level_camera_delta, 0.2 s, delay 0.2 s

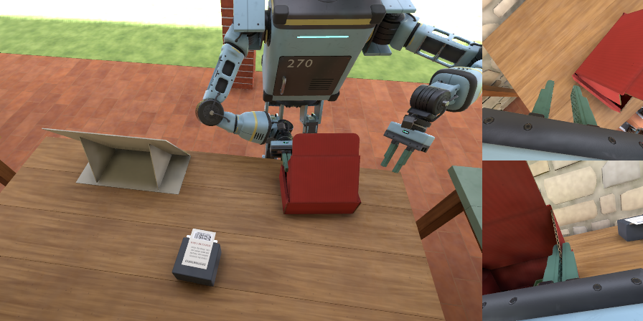R 163 737 542, -1 -12 -99, -100 3 1, 2. L 450 630 470, -33 80 -50, -47 32 82, 28. Base. Camera 867, 0 79 62, 100 0 0

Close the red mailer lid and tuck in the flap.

R499502500502500499498 L460457502520518480540 B500500500
